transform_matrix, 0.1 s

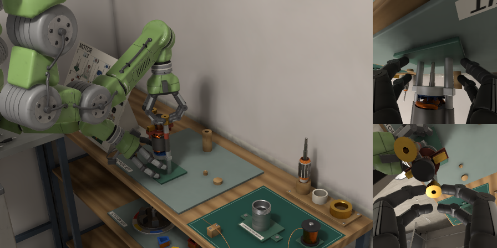R 433 -109 203, -6 -14 -99, 90 -44 0, 19, tips 18 -19 131, 18 16 131, -18 11 129, -18 -11 129. L 430 -49 41, 65 -37 -66, 48 88 -2, 92, tips 19 54 147, 18 -55 147, -18 -54 147, -18 54 147. Base. Camera -329 -1300 927, 51 73 -46, 80 -59 -5
right matrix: 0.431 0.900 -0.065 0.433 0.889 -0.436 -0.141 -0.109 -0.155 0.003 -0.988 0.203; gripper: 0.019; thumb: 0.018 -0.019 0.131; index: 0.018 0.016 0.131; middle: -0.018 0.011 0.129; ring: -0.018 -0.011 0.129
left matrix: -0.587 0.479 0.653 0.430 0.300 0.878 -0.373 -0.049 -0.752 -0.023 -0.659 0.041; gripper: 0.092; thumb: 0.019 0.054 0.147; index: 0.018 -0.055 0.147; middle: -0.018 -0.054 0.147; ring: -0.018 0.054 0.147
base: 0.000 0.000 0.000

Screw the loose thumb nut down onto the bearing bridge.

right matrix: 0.428 0.901 -0.067 0.434 0.890 -0.433 -0.143 -0.111 -0.158 0.001 -0.987 0.202; gripper: 0.005; thumb: 0.018 -0.018 0.130; index: 0.018 0.014 0.130; middle: -0.018 0.012 0.129; ring: -0.018 -0.012 0.129
left matrix: -0.587 0.473 0.657 0.428 0.326 0.881 -0.343 -0.047 -0.741 0.013 -0.672 0.027; gripper: 0.099; thumb: 0.019 0.053 0.147; index: 0.018 -0.062 0.147
